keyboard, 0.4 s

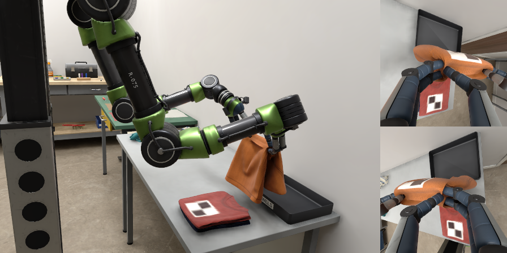R 289 308 909, 22 83 51, 37 41 -83, 0, tips 0 -8 143, 12 7 144, -12 8 145. L 232 308 1040, 52 84 -17, 37 -40 -84, 0, tips 0 8 143, 12 -8 145, -12 -8 145. Base. Camera 1372, 1 27 96, 100 -5 0

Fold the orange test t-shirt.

R> d3 f23 s5 L> d2 f22 s5
